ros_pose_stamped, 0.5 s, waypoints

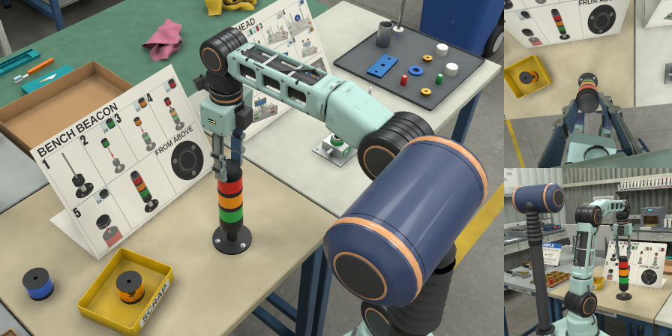R 447 128 256, 0 0 -100, 44 -90 0, 46. Base. Camera -315 522 1100, 61 -36 -71, -51 -86 0
pose: {position: {x: 0.4467, y: 0.1277, z: 0.2557}, orientation: {x: -0.975, y: -0.223, z: -0.002, w: 0.000}}
gripper: {position: 0.0460}
base: {forward: 0.0000, left: 0.0000, turn_left: 0.000}

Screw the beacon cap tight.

pose: {position: {x: 0.4476, y: 0.1272, z: 0.2516}, orientation: {x: -0.985, y: -0.171, z: 0.003, w: 0.003}}
gripper: {position: 0.0357}
base: {forward: -0.0001, left: -0.0001, turn_left: 0.000}
